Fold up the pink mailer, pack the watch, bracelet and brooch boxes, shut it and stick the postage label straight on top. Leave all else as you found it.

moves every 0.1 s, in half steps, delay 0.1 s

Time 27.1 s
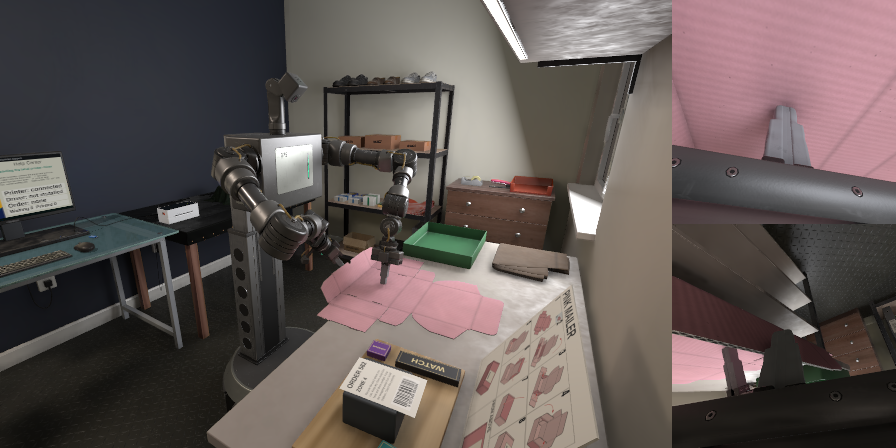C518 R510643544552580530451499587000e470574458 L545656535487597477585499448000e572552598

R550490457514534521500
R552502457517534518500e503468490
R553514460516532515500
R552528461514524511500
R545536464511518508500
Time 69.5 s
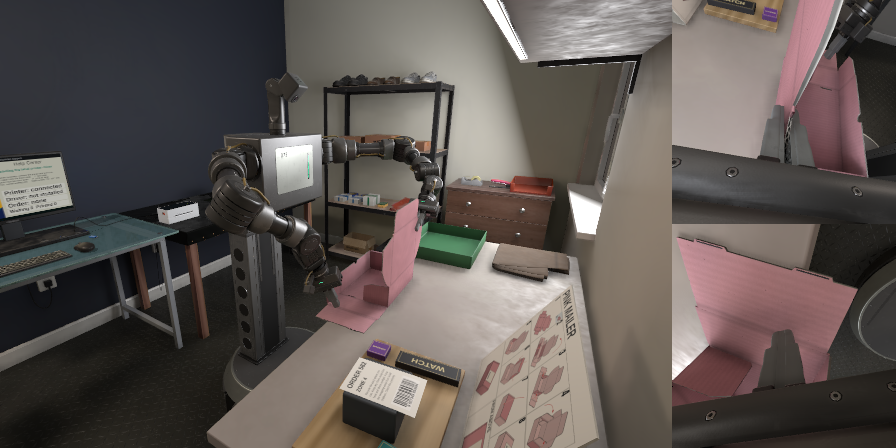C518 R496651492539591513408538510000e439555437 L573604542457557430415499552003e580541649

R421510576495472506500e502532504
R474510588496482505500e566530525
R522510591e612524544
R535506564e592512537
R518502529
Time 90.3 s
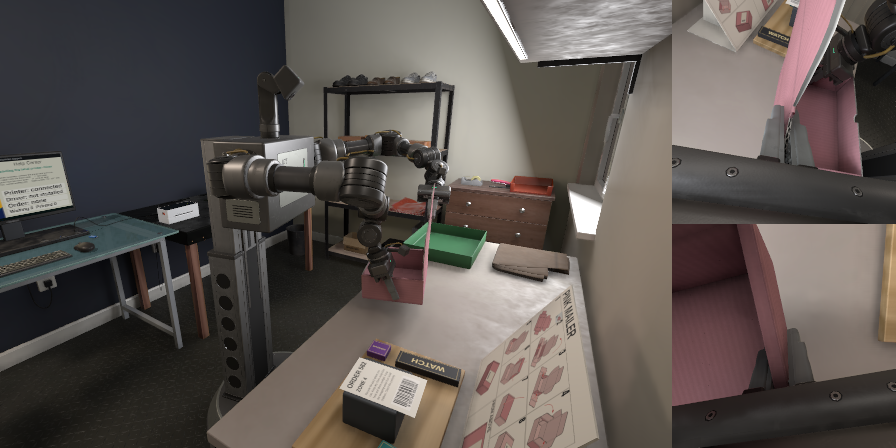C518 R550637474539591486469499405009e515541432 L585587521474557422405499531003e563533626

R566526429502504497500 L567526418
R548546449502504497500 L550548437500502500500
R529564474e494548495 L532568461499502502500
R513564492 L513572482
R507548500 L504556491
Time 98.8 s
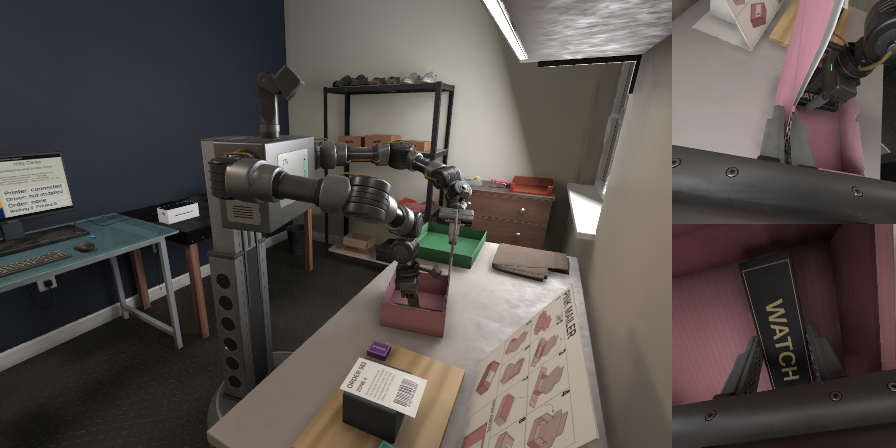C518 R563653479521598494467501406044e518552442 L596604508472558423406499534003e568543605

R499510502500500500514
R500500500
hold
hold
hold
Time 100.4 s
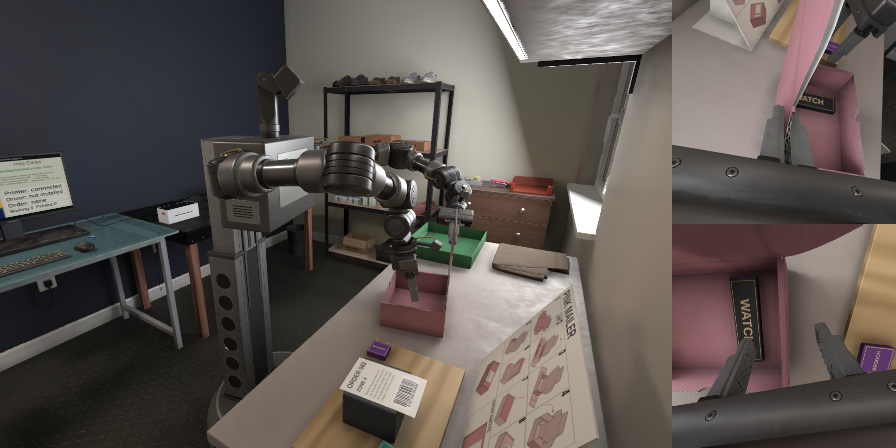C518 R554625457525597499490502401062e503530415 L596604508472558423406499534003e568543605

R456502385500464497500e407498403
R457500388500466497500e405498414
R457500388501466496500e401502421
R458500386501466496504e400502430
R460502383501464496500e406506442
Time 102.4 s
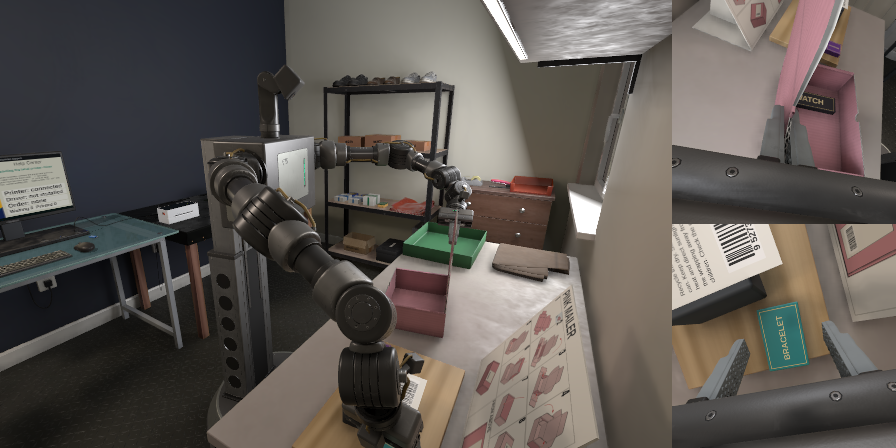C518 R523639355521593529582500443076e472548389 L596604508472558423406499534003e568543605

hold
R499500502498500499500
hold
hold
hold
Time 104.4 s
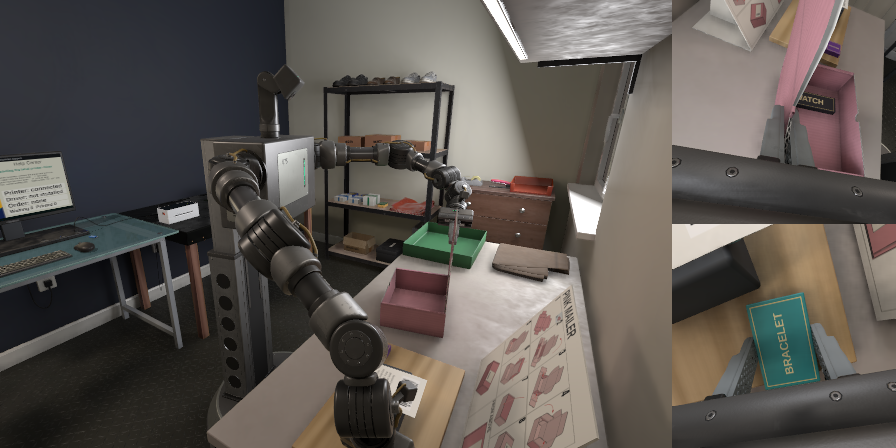C518 R522650356522593528581499442054e473559391 L596604508472558423406499534003e568543605

hold
R500500500500500500496
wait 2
R500470500
R497436500
R499400502
R497388510500504500500
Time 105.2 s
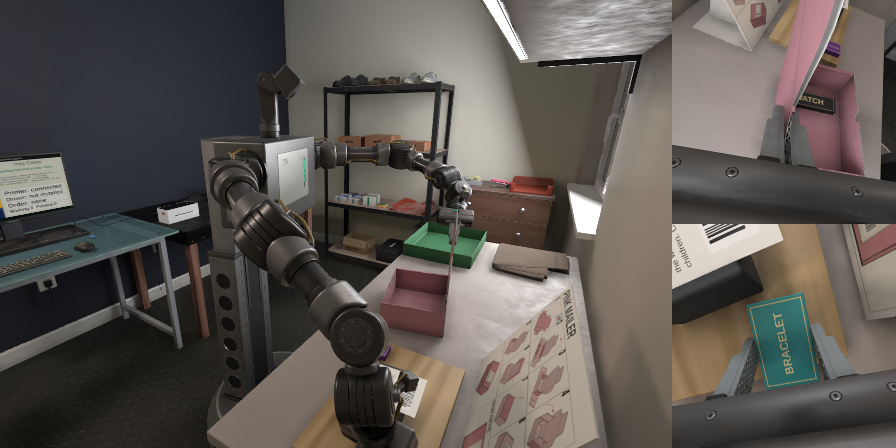C518 R522640356522593528581499442054e469549388 L596604508472558423406499534003e568543605

R508400539502514501500
R519428574502524501500
R529460602502532501500
R533480612500536500500
R534492618501538498500
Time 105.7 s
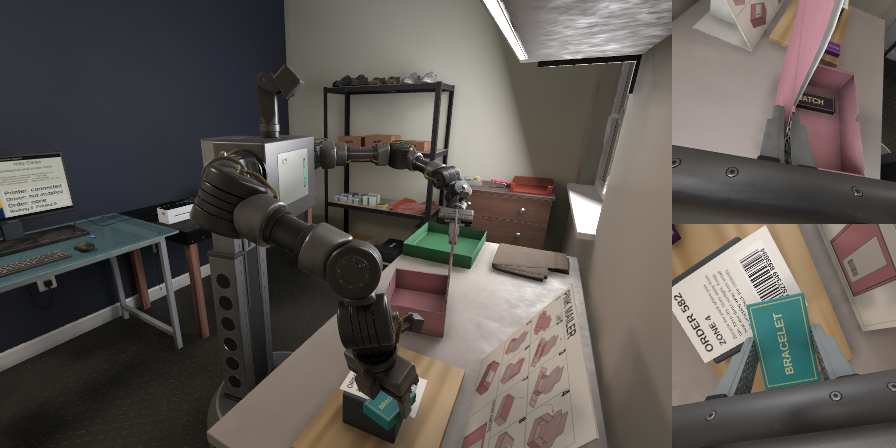C518 R525625370526594524570499428054e457537383 L596604508472558423406499534003e568543605

R535496621501538498500
R535498621503540500500
R535498621503540500500
R534498618503540500500
R533498617502538501500
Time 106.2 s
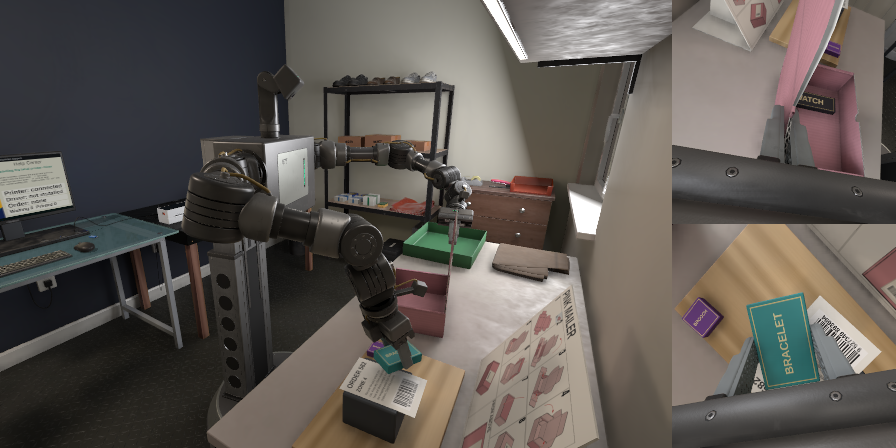C518 R535624402533593514539499408054e454539382 L596604508472558423406499534003e568543605

R533498617502538501500
R534498618502540501500e582494531
R533498620502540501500
R531498618500540500500
R533496617500538500500
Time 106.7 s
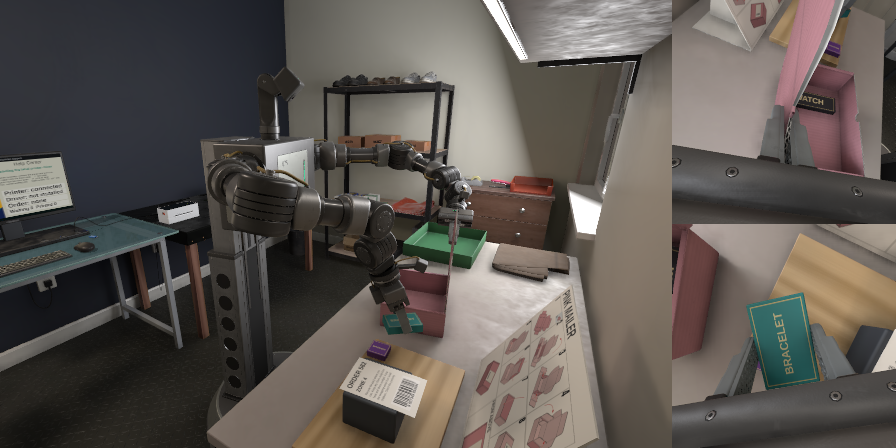C518 R543624431535593503507500400054e475539391 L596604508472558423406499534003e568543606

R533498617500540500500
R533500617502538501500
R534500618503538500500e616488609
R538502616500532500500e605488616
R545504614500526500500e595478626
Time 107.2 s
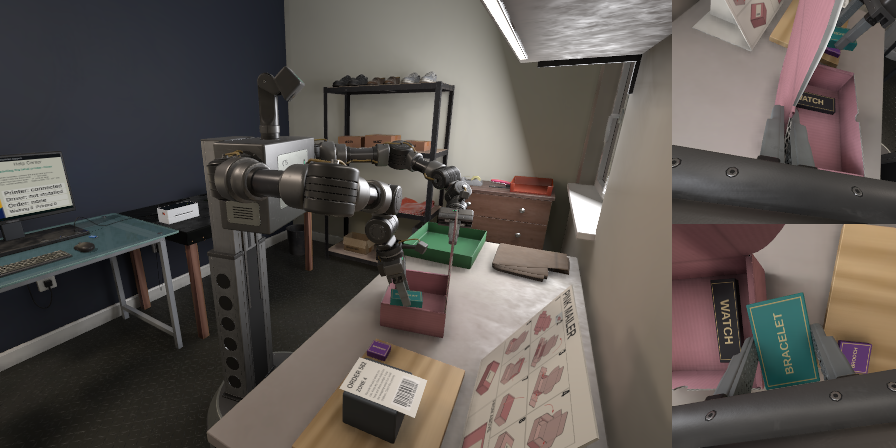C518 R552624460535593492476501403054e503537414 L596604508472558423406499534003e568543605

R553510610500518500500e581488625
R561512606501512498500e566498619
R566514602
R567516600
R569516602
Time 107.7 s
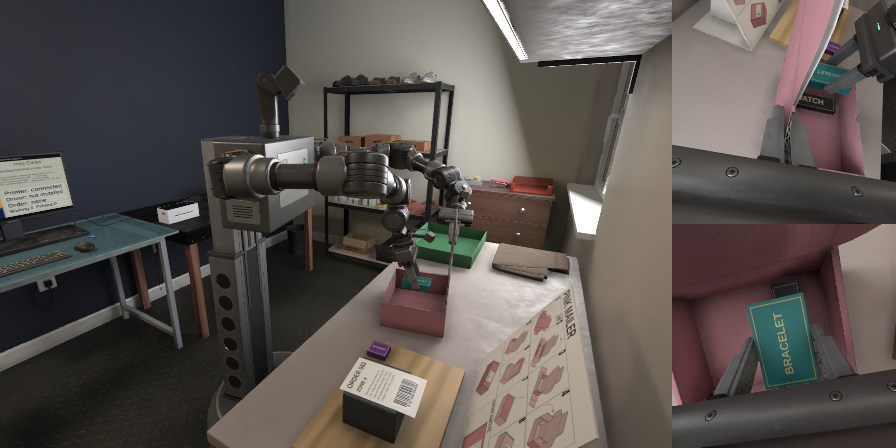C518 R565627483534594489467501405054e517536438 L596604508472558423406499534003e568543605

R565516596
R543508562
R518502526
hold
hold
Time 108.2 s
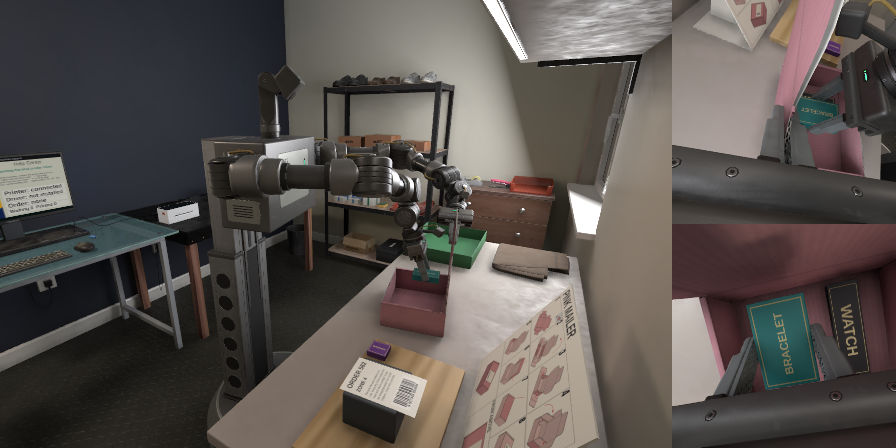C518 R575630499534593489467501405054e523541459 L597604508472558423406499534003e568543605

hold
hold
hold
R499500502
hold
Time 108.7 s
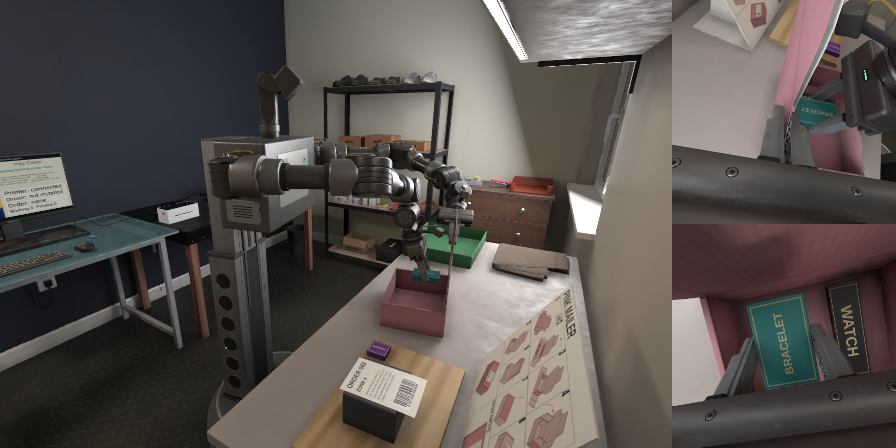C518 R575630499534593490468501405054e523541459 L596604508472558423406499534003e568543605

hold
R500498500
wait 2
R504540498
R508580496
R505606496
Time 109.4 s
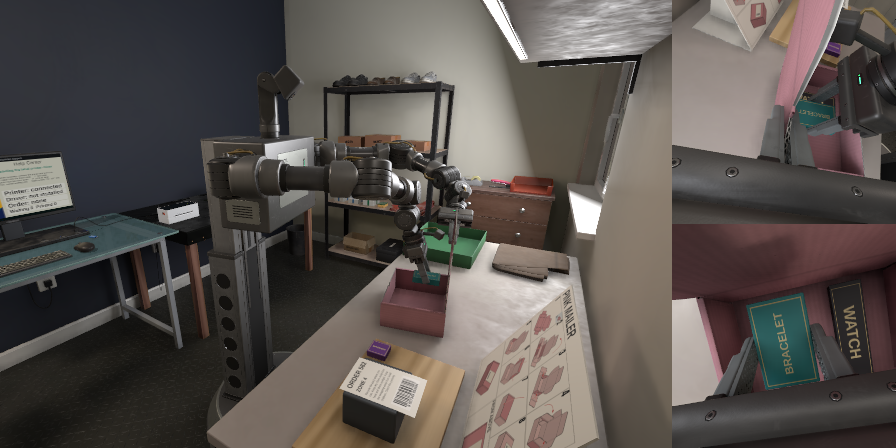C518 R576634499534594490468501405054e523542459 L596604508472558423406499534003e568543605

R503598500 L500500500
R499578502
R499554502
R500528500
R500510500500500500515
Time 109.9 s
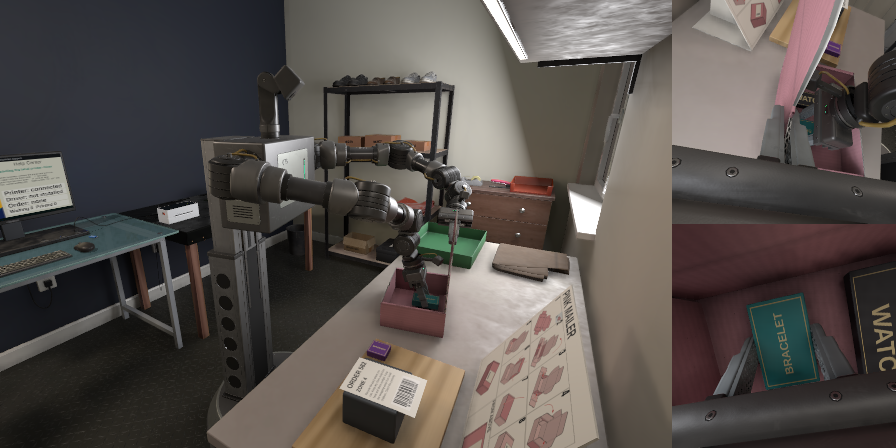C518 R577654499534593490468501405054e522559463 L596604508472558423406499534003e568543605

hold
hold
hold
hold
hold
R497454500e505462494
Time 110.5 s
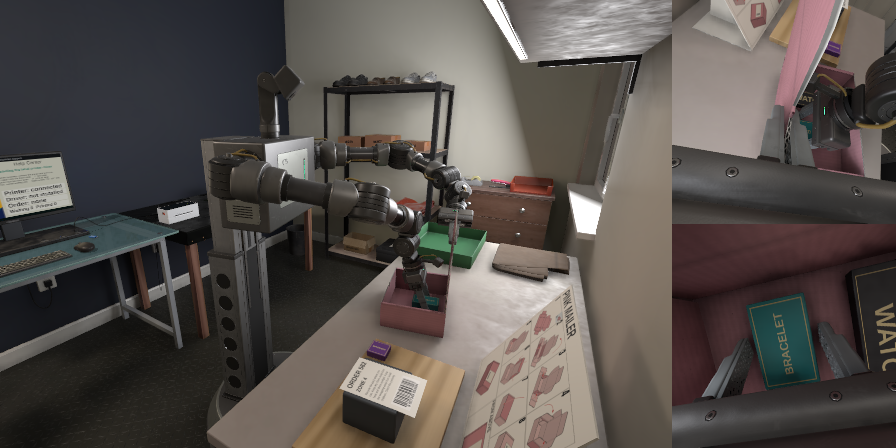C518 R577654499534593490467501405069e522559463 L596604508472558423406499534003e568543605

R497408500e506428485
R498378499
R494382495
R477402470500502503500
R459428444502504507500
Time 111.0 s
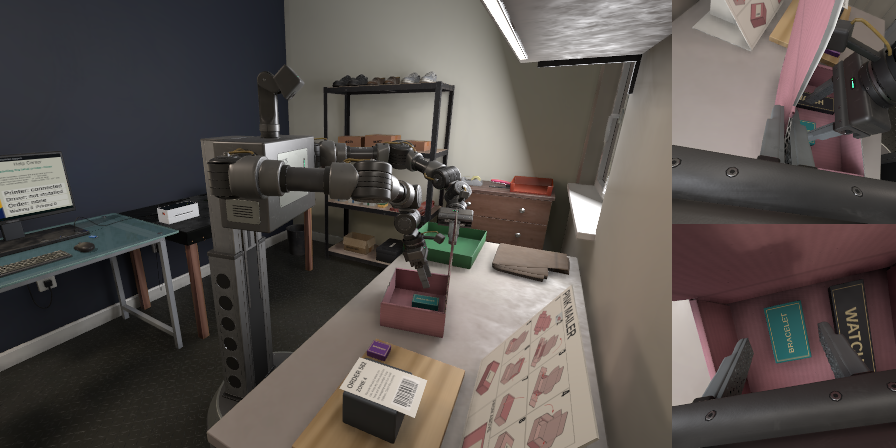C518 R575630497534593490467501406069e522541457 L596604508472558423406499534003e568543605

R441462418504506511500
R432486404504506511503
R427502398505506514500
R427504400505506514500
R426502402505506514500e449490402
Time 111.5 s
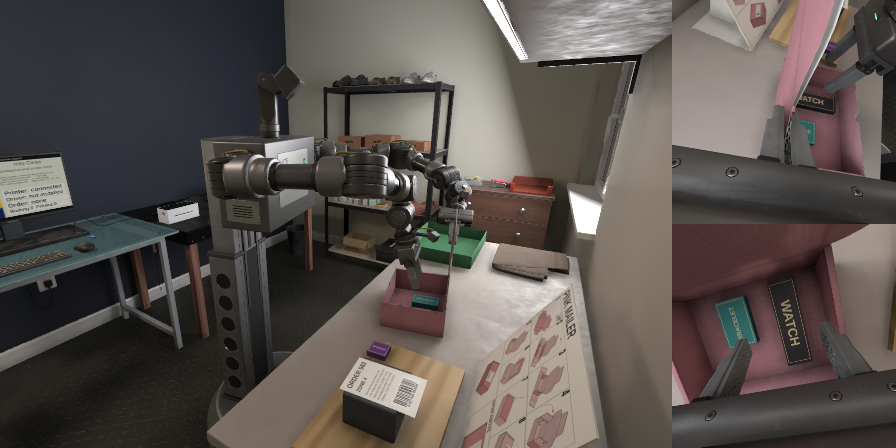C518 R559625475525597492463502407072e514536432 L596604508472558423406499534003e568543605

R426502402504506511500
R427502400504506511500
R427502400503506512500
R427502400505506514500
R427504403506504512503
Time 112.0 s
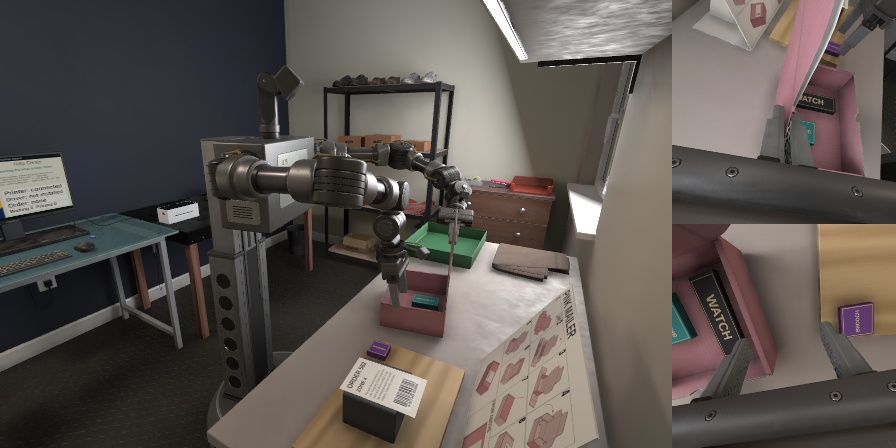C518 R542626451515599494458501409072e498535409 L596604508472558423406499534003e568543605

R429516404504504511500e421504426
R434534411504506511500
R456566439
R478588469502502504500
R493568490
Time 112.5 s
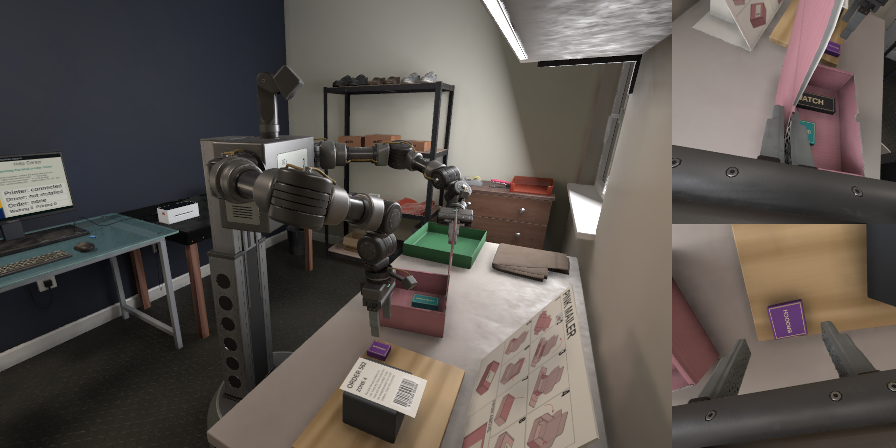C518 R529635434509600498455502411075e485539397 L596604508472558423406499534003e568543605

R500530497
hold
hold
hold
R501526506
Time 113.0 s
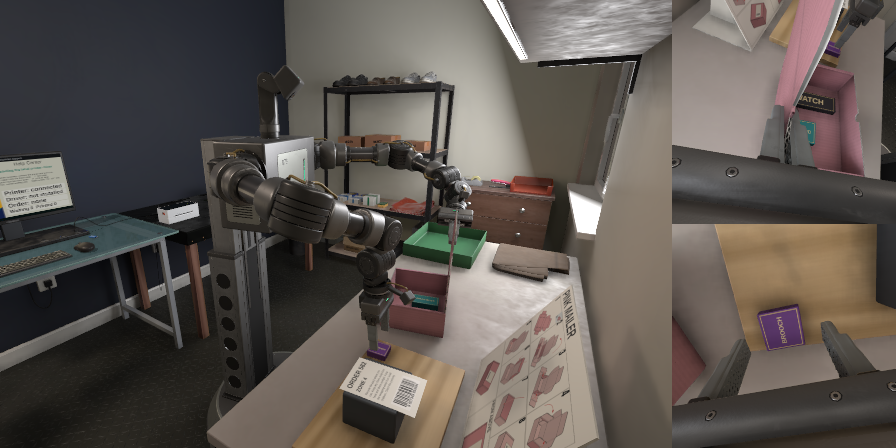C518 R529641433508600498455502411075e484545396 L596604508472558423406499534003e568543605

R501550508
R500556507
R500542503500502500500
R499522502
hold
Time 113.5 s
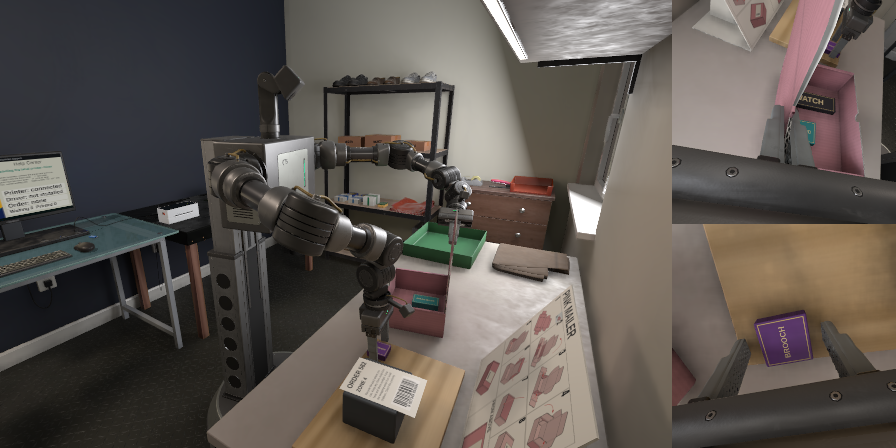C518 R529651434508600498454501411075e486552398 L596604508472558423406499534003e568543605

hold
R500500500500500500470
hold
hold
hold
hold
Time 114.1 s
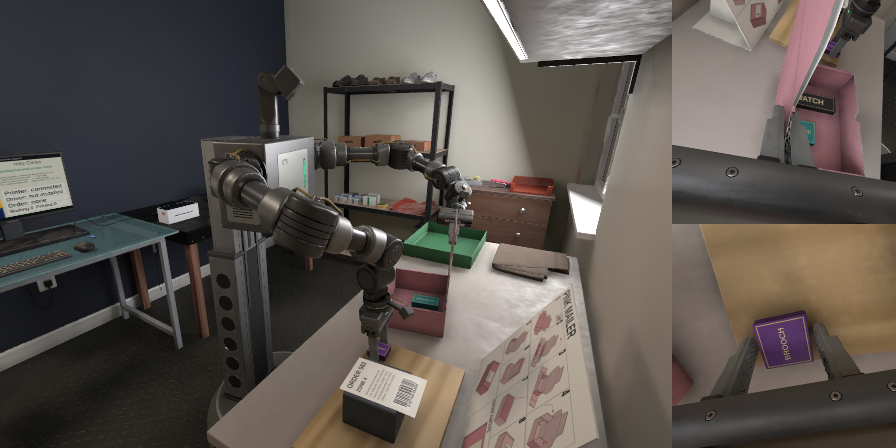C518 R529651434508600498454501411049e486552398 L596604508472558423406499534003e568543605

hold
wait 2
R500470500
R497438500e498456496
R499406502e494432491
R501394506
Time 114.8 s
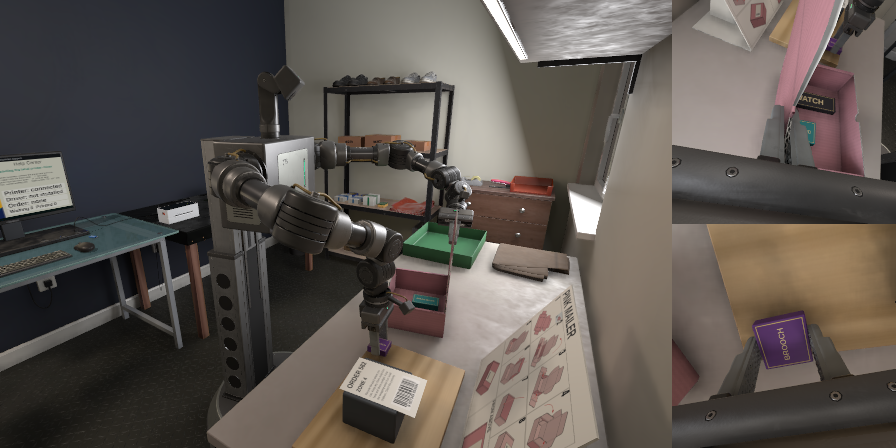C518 R529644434508600498454501411048e485545397 L596604508472558423406499534003e568543605

R518400526500496500500
R537418550499492502500e544432541
R558452576499490502500e572446567
R570478590499490502500e583466582
R573496597500488500500
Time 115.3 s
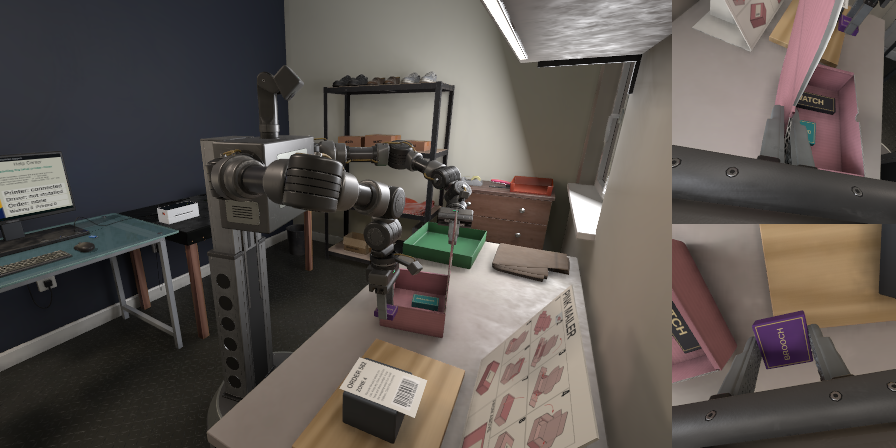C518 R537625445508600497459501409048e496531408 L596604508472558423406499534003e568543605

R569500599501488498500
R561502603501490498500
R553506607500492500500
R541512613
R530514617
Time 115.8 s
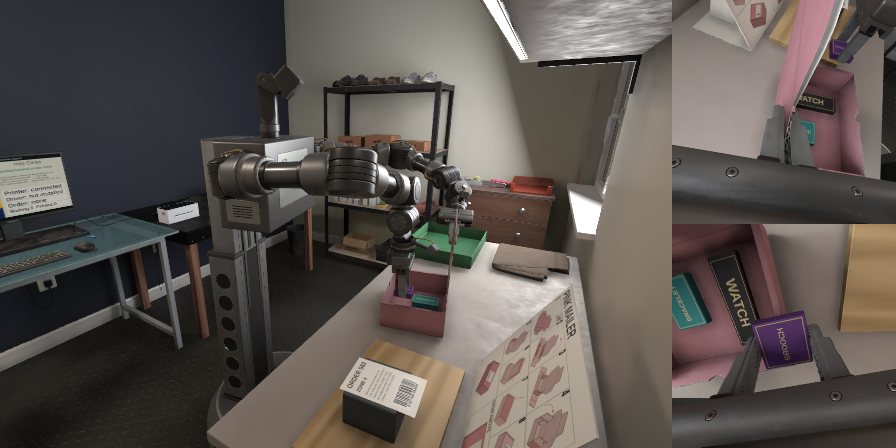C518 R552625470507600498466501406048e513533430 L596604508472558423406499534003e568543605

R520518617
R515518616e537514598
R514520618
R512518611
R507512575
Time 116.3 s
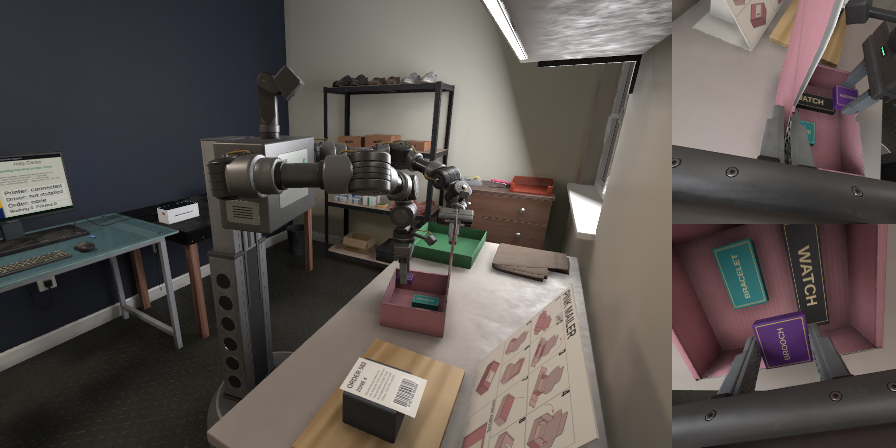C518 R557630499507600498467501406048e522538455 L596604508472558423406499534003e568543605

hold
hold
R500500497501498498500
hold
hold
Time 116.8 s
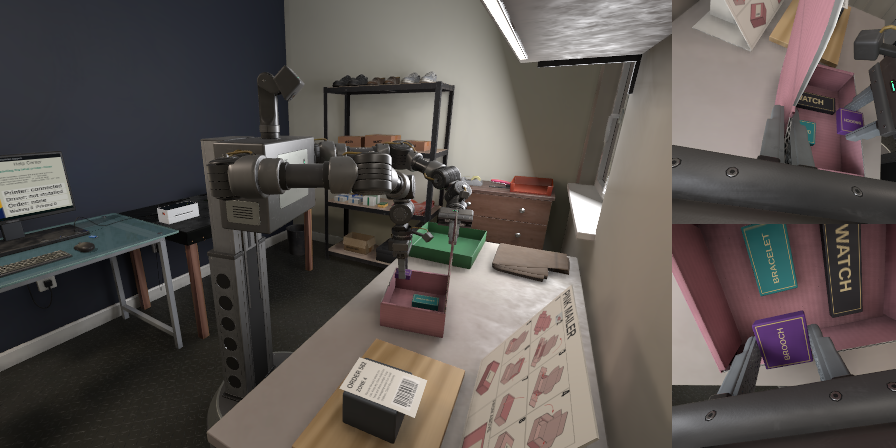C518 R557631505508600498467501406048e523539459 L596604508472558423406499534003e568543605

R502538501
R503578500
R501602498
R503596500
R502576501
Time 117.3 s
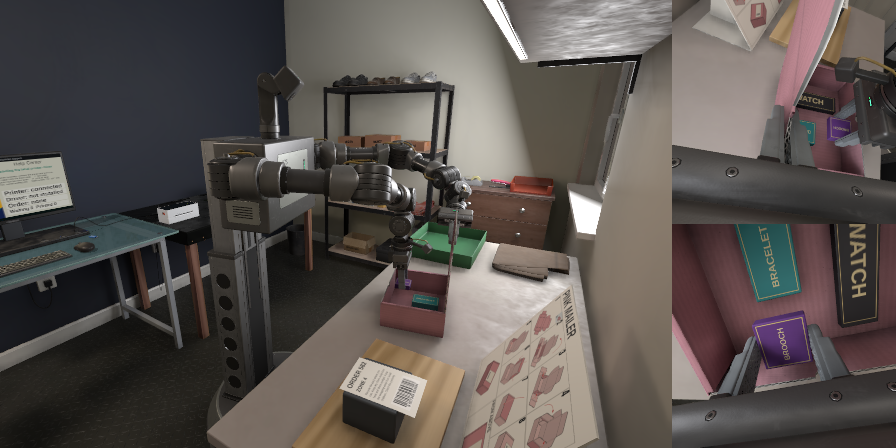C518 R558646505508600498468501405048e523551461 L596604508472558423406499534003e568543605

R500552500
R500526500
R498508499500500500515
R500500500
hold
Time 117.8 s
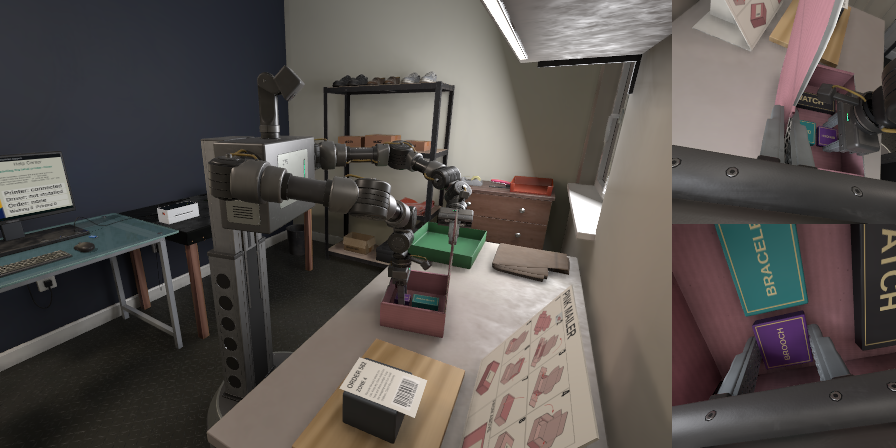C518 R558655505508600498467501405048e523556463 L596604508472558423406499534003e568543605

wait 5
R498498499
hold
hold
hold
R501456498501500498495 L497504500504500498500
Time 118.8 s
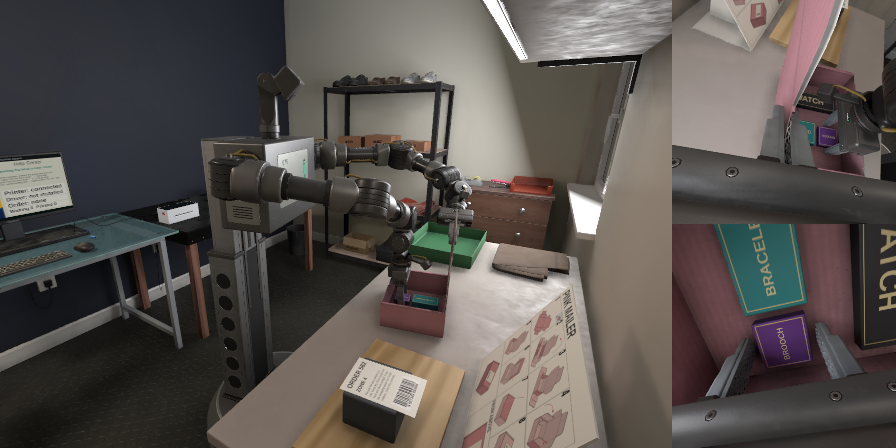C518 R558655505508600498467501405063e523556463 L596604508472558423406499534003e568543605

R502412497506500499479e503434472 L494510501507500498500
R506384495511500498500
R509384494517500498470 L496510502
R513386492518500496500
R516384492518498496482
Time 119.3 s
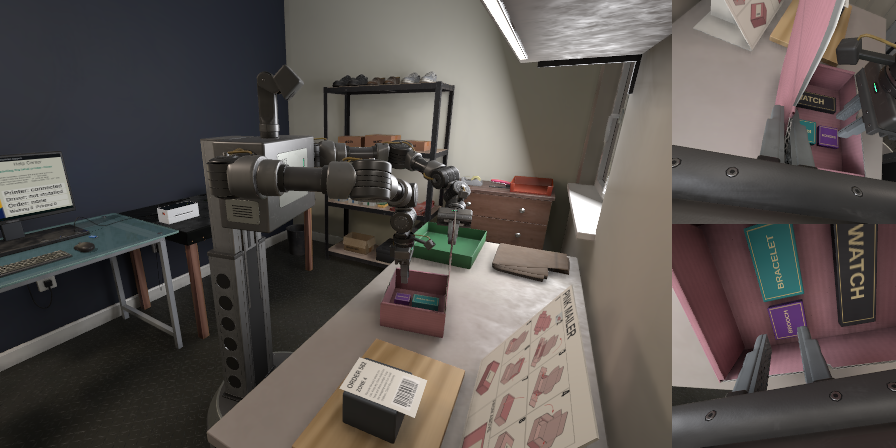C518 R560630504511599508468511406027e521539452 L596604508472558423406500534003e568543606

R515384494520498497500
R516384495520498497487
R522386491522500497500
R528388489522500497500
R536392485527498498500
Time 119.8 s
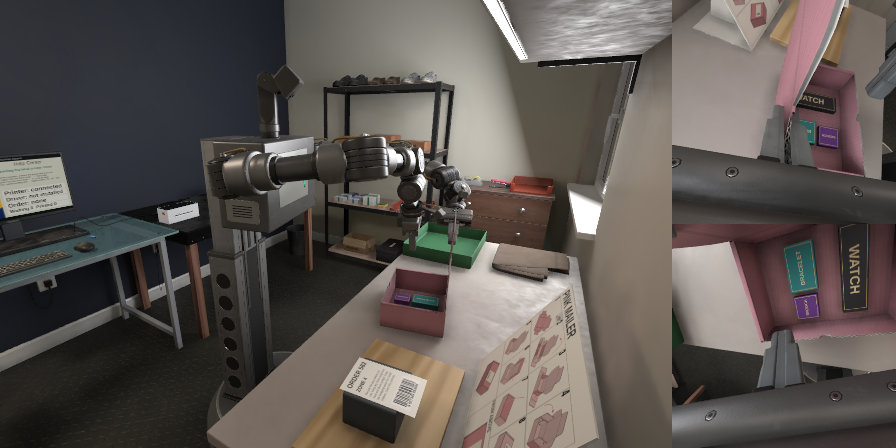C518 R564602502514596525469528409000e516526439 L596604508472558423406500534003e568543606

R544394485530498497500
R549396482532498497500e477468468
R553398480532498497500e481468478
R560400477532498497500
R568414476527498498500
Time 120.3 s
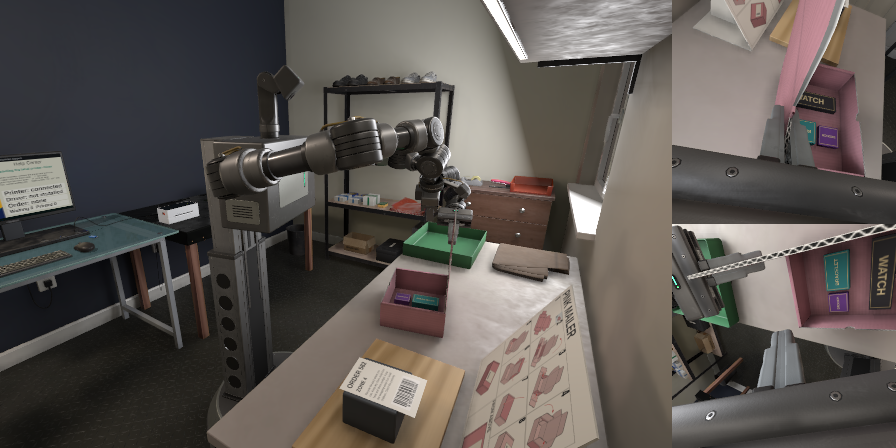C518 R575578499515587547471549418000e511519433 L596604508472558423406500534003e568543606

R584444471518498499500
R595480473
R584524495 L499510502507500500500
R557556520500502497500
R508556529498500493500
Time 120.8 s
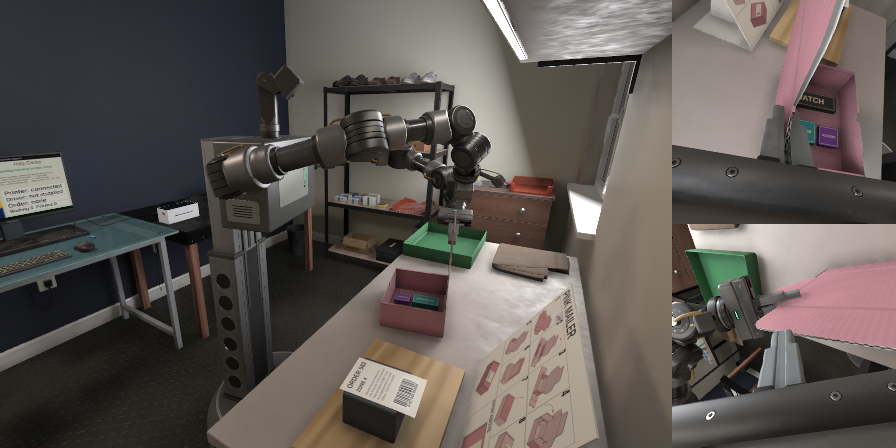C518 R595573496515581556473558423000e518518452 L596604508472558423406500534003e568543606

R472530521494500485500e479518417
R451512516491498476500 L497510500
R447516518490498470500
R450530520490496470500
R457540518489496472500
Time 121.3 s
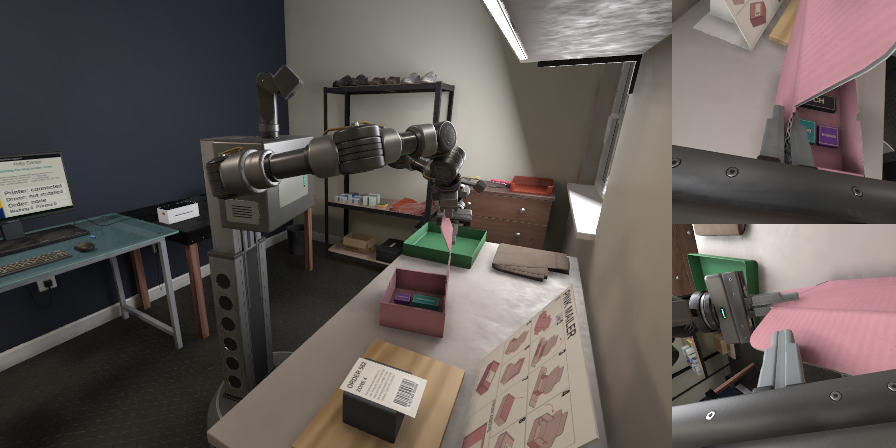C518 R586579500531580551485557419000e512523432 L595604508473558423406501534003e568543606

R465552514487496470500
R473558510487496470500
R484566505486496469500
R496568499484498471500
R509570494484500468500
